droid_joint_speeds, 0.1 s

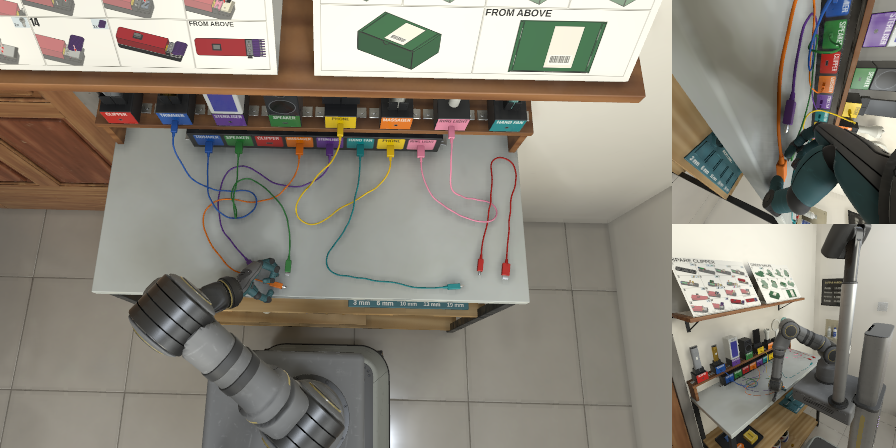R joints -50 49 1 122 112 -59 -69, 324 86 1, -17 -69 -71, 97 -23 0, 17, tips 13 19 90, 14 60 91, 5 36 62. Torso joints 578. Base. Camera 117 -52 1145, 29 1 -96, 2 -100 0

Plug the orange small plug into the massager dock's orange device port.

[0.00, 0.00, 0.00, 0.00, 0.00, 0.00, 0.00, 0.87, 0.000, 0.000, 0.000, 0.000, 0.000, 0.000, 0.000, 0.000, 0.000, 0.000, 0.000, 0.000, 0.00]
